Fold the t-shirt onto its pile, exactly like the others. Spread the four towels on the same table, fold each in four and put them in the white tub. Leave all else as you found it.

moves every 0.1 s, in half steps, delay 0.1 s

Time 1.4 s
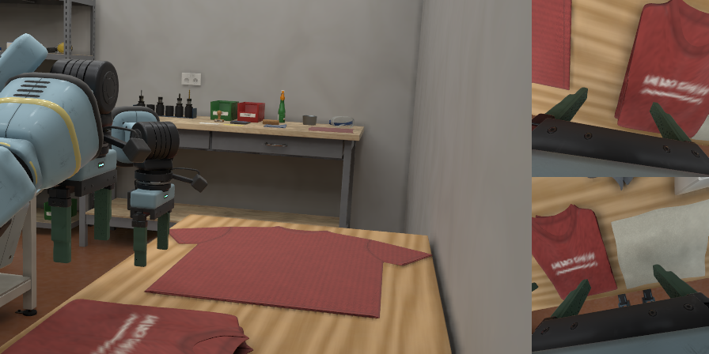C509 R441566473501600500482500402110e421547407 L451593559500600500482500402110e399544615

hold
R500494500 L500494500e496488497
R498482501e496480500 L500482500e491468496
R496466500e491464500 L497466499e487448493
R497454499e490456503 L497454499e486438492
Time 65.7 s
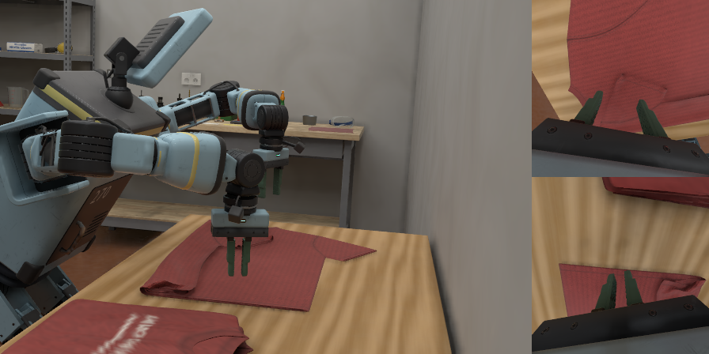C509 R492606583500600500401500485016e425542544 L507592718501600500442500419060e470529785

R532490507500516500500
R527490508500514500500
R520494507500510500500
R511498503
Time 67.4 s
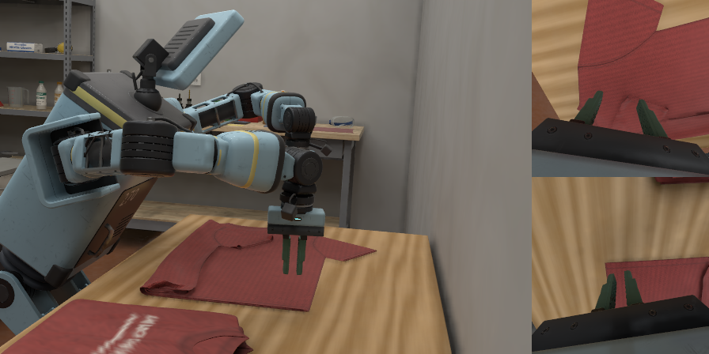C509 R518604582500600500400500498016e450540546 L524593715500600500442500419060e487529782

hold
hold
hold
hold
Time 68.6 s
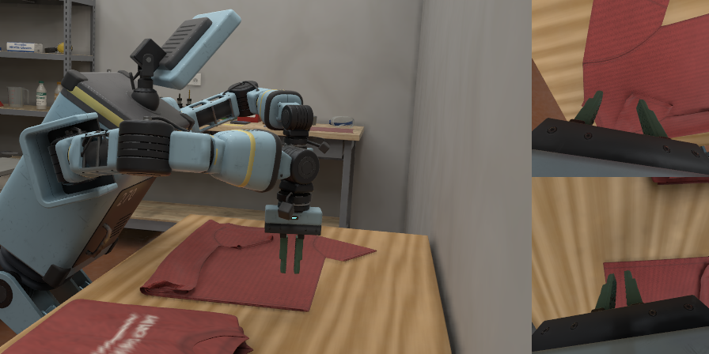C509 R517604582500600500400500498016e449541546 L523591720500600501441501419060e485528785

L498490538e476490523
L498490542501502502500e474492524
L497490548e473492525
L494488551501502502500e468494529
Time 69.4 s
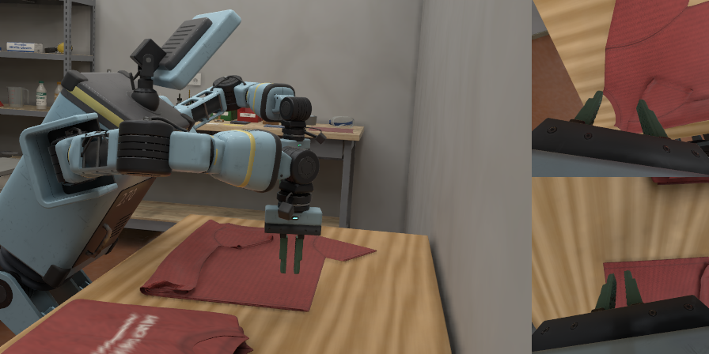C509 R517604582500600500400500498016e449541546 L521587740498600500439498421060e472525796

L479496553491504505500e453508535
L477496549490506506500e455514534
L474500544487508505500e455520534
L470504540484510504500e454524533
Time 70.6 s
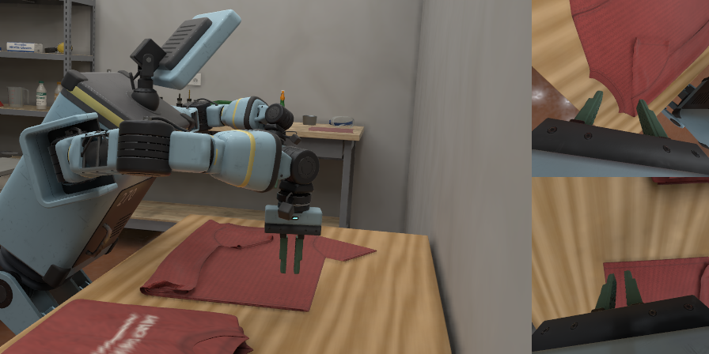C509 R517604582500600500400500498016e449541546 L502592757482590459419463454060e445546816

Re502496499 L478518460465532494500e499566503
Re501500502 L484514456466532492500e507564496
L491510452466532492500e514568492
L500510454469528490500e523564485
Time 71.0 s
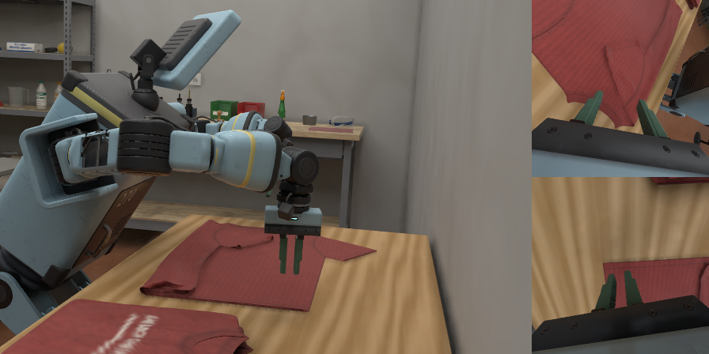C509 R517604582500600500400500498016e449540546 L498595748474577441410459486060e444561817

L510514453474526490500e531556482
L520514454478522489500e540548478
L531512457481518487500e543542474
L539516460488516486500e547538469
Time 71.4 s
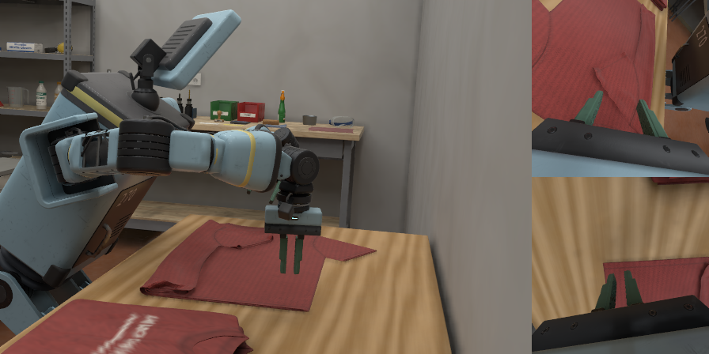C509 R517604582500600500400500498016e449540546 L501598737468567433407466512060e451574813

L544518459493512488500e550528467
L550518458496510489500e554518465
L552516457499512487500e557510463
L550514458502512487500e558504461
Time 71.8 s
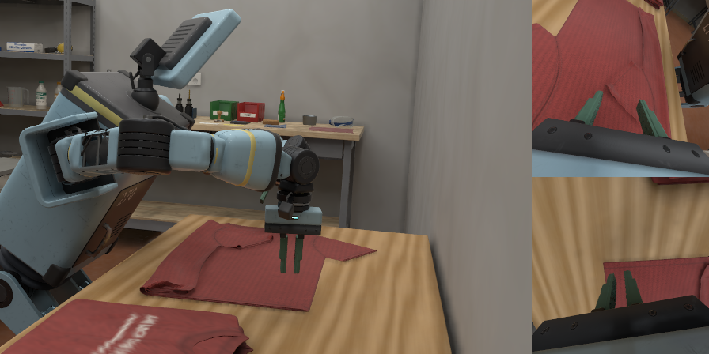C509 R517604582500600500400500498016e449540546 L511602728467566433406476523060e463581805

L549510457504512486500e557498459
L548508455507512484500e555488460
L546506456510512485500e554482458
L545502458512514484500e552476457
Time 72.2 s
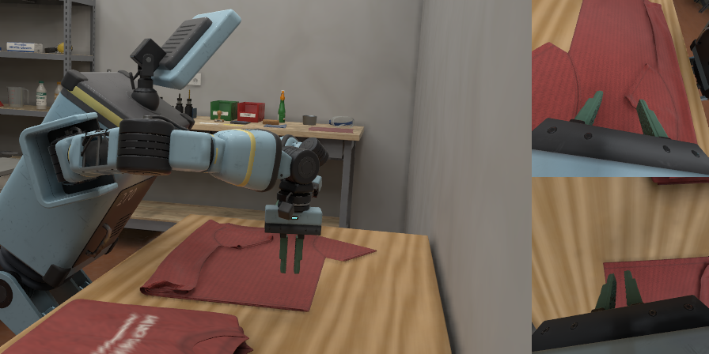C509 R517604582500600500400500498016e449540546 L522605718467572439407484532060e476580796

L543500462512514484500e548470459
L542498465514514483500e545468458
L541498470515514482500e541466459
L539496476517514481500e536460462
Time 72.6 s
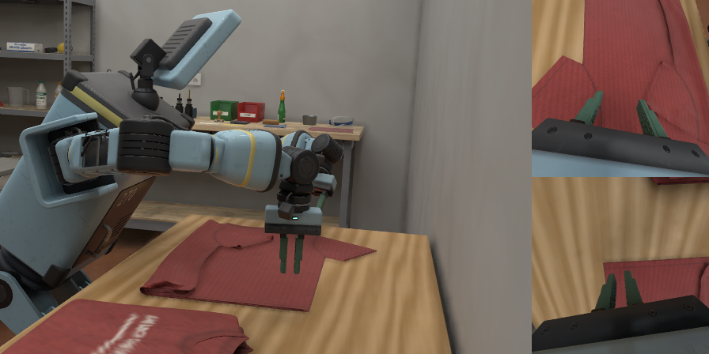C509 R517604582500600500400500498016e449540546 L531604709470582451409492542060e487574786

L538494481517514481500e532456464
L539494487517514481500e529456466
L537494493518514483500e524456468
L536492498520512482500e520456470
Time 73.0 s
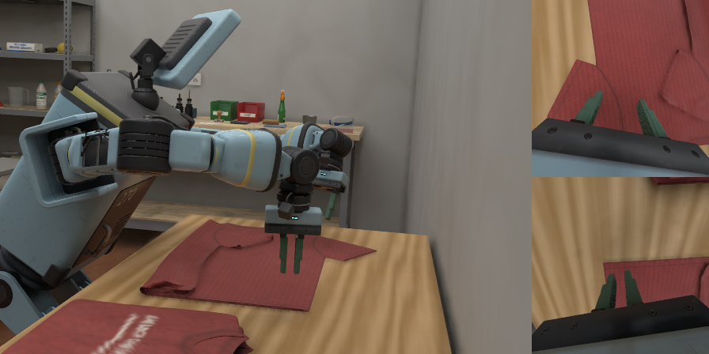C509 R517604582500600500400500498016e449540546 L540604706477591465414498551060e494565778

L536488503518512483500e515458473
L535488506519512485500e514458472
L533488509517510486500e511460475
L530486513515508487500e506464483
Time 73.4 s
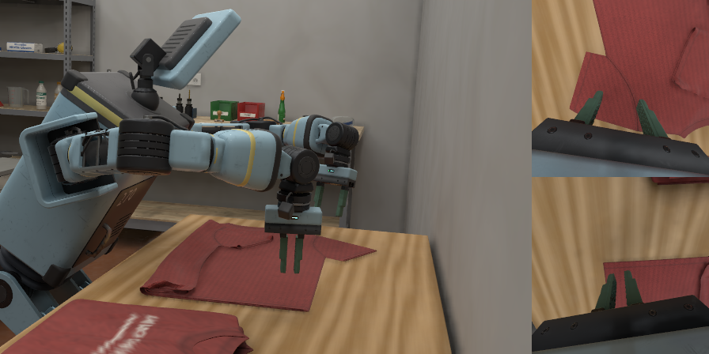C509 R517604582500600500400500498016e449540546 L547601706486597480419500559060e498556771

L527484515514508488500e504466486
L524486514515508489500e505472484
L523484512513506490500e505474484
L520486512511506491500e503474489
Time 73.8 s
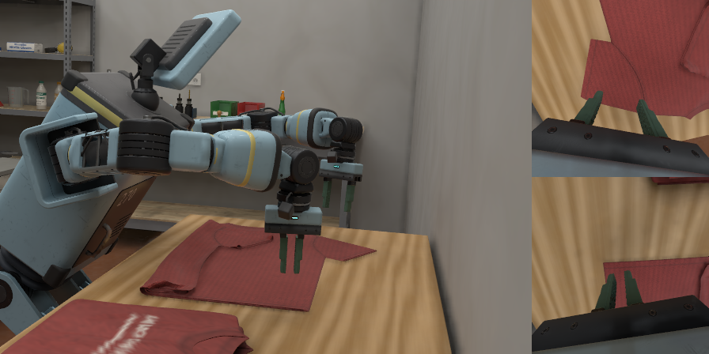C509 R517603582500600500400500498016e449540546 L553598710494599492423501564060e500548767

L518488511509504492500e500480491
L512490509508502493500e501482493
L508492507507502496500
L507494505505502497500
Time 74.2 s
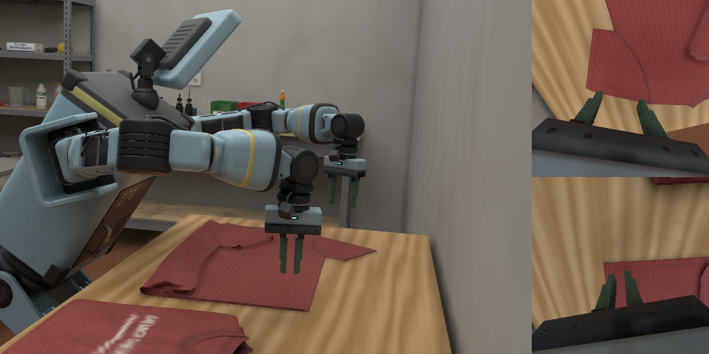C509 R517603582500600500400500498016e449540546 L557595712499600498425500566060e500543765

L504498503
hold
L500498500
hold
hold
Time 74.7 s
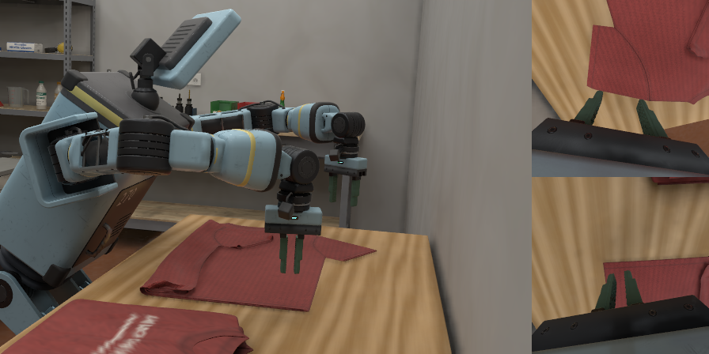C509 R517604582500600500400500498016e449540546 L557595712500600500425500566060e500543764

R504504503500502500516 L512508498500500500472
R507508505500504500500 L525518495
R510514506500506500500 L533526493
R512518505500508500500 L536530491
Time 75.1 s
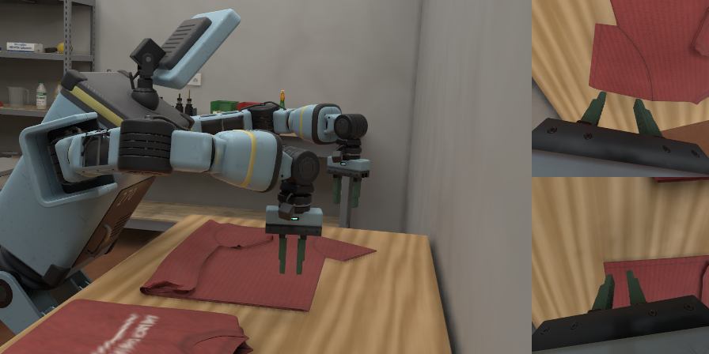C509 R518604582500600500400500500030e450540547 L560596712500600500425500566042e501544762

R513522507500510500500 L539536492
R511524508500510500500 L539542492
R510528506500510500500 L535544492
R509530504500510500500 L528544493
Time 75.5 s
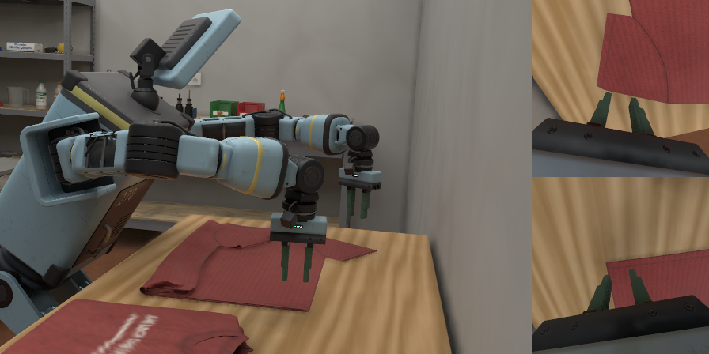C509 R520609584500600500400500507032e453542549 L568604710500600500425500566032e504549752

R506530503500508500500 L522546494
R506532503500508500500 L516548496
R505530502499506498500 L512546498
R503528501500504500500 L508542498
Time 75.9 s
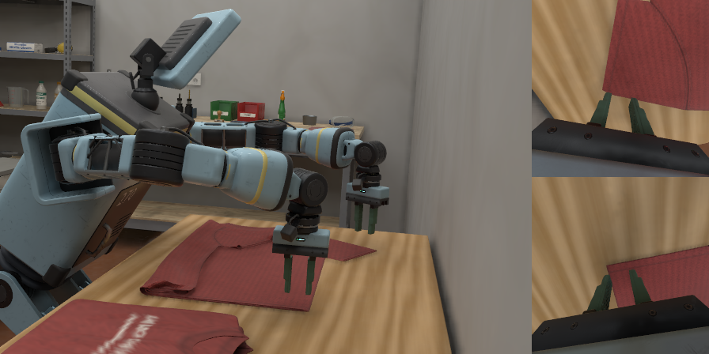C509 R522616585500600500401500514032e455545550 L573615708499600500425500567032e505555745

R501524502500502500500 L503536498e501512490
R501518502 L502526499
R500510500
hold
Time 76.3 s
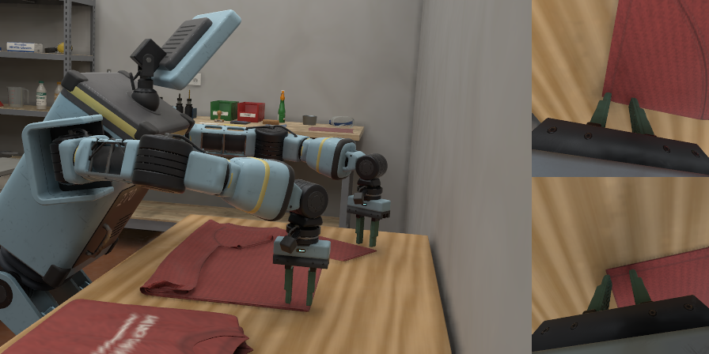C509 R523621585500600500401500516032e456548551 L574623708500600500425500567032e506558742

L500500500
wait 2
R500502500 L500504500
R500506500 L500506500
R500506500 L500506500
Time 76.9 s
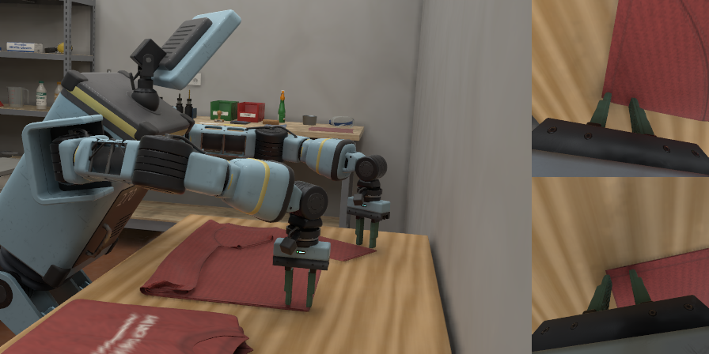C509 R523622585500600500401500516032e456548551 L574623708500600500425500566032e506559742

R500506500 L500506500
R500506500 L500506500
R500506500 L502506499
R500508500 L502506499
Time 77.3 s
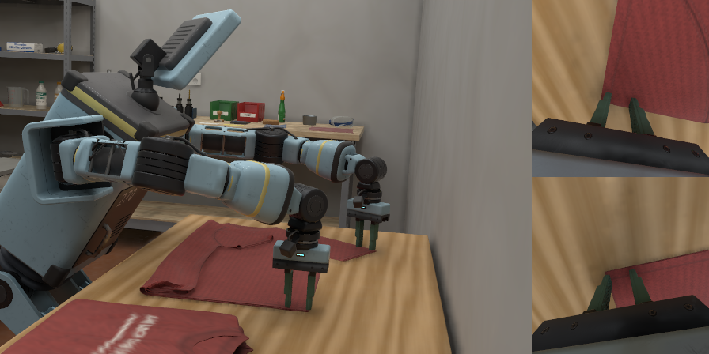C509 R523623585500600500401500516032e456549551 L574625708500600500425500566032e506560742

L500508500
hold
R500508500
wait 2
R498508501500500500490 L498508501500500500490
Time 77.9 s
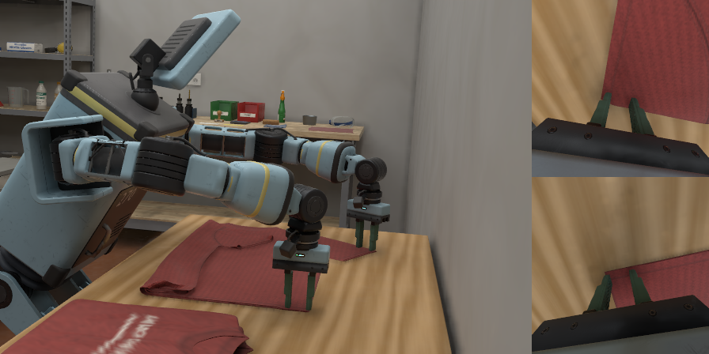C509 R523623585500600500401500516032e456549551 L575625708500600500425500567032e506560741

R494508501 L496508505
R491508500 L494508506
hold
hold
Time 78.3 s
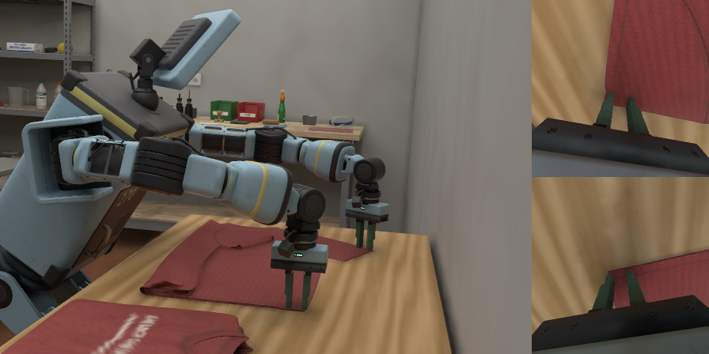C509 R522623585500600500401501516022e456549550 L574625709500600500425500567022e505560744

hold
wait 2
R496506500501502502490 L497508504501500502490
R491508500 L494508506
R491508500 L494508506
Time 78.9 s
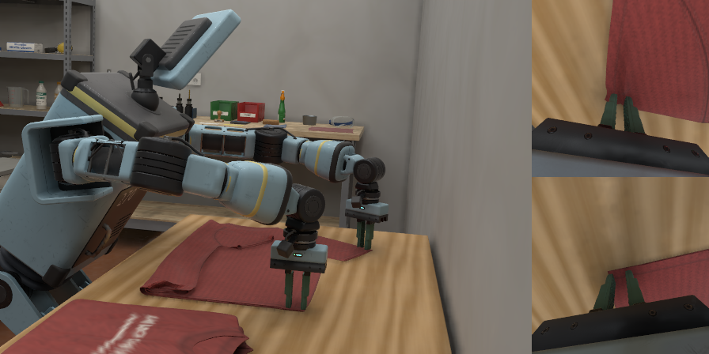C509 R521623585500600500401500517013e456549550 L573625709500600500425500567012e505560744

hold
hold
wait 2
R496508500500500500494 L497508506500500500494
R491508500500500500494 L495508507500500500494
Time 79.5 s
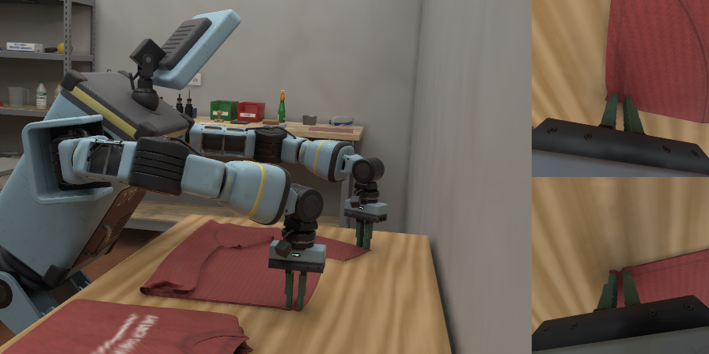C509 R521623585500600500401500517012e455549550 L573625709500600500425500567012e505559745

R491508500 L495508507501500502495
L497508504
hold
hold
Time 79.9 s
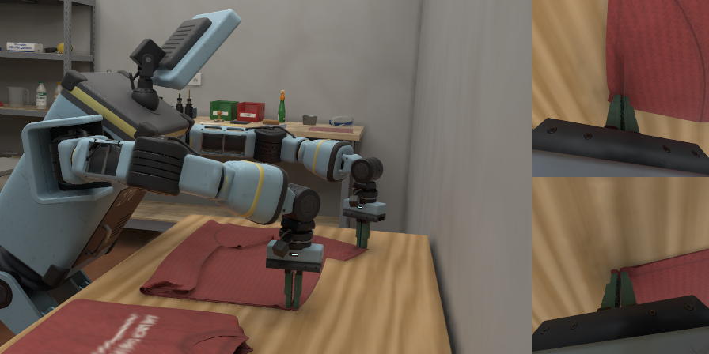C509 R520623585501600500401501516005e454549549 L572625710500600499425500567002e505559747

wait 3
R497502499499500498500 L497498504501498497500
R496498500498500492500 L495488503501494493500
R496492500498498488500 L492476502499492489500
R494486501497500483500 L489468501497492486500
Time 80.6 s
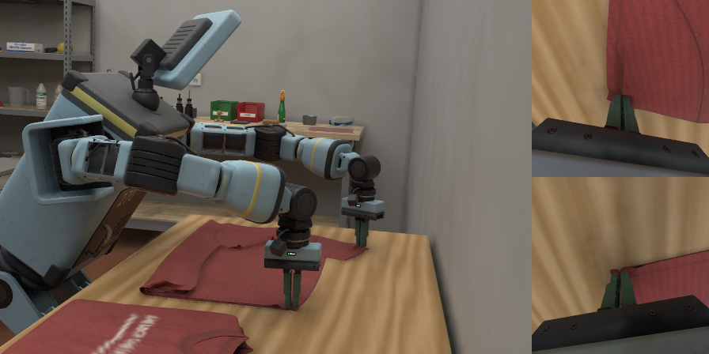C509 R519623585505600499401505516004e453548548 L571623710503600499424503565002e505558751

R494482501498500480500 L488462502496490484500
R494482501497500479500 L485462502496488484500
R492484502497500479500 L482462501496488484500
R491484500497500479500 L479466503496488484500e483474544
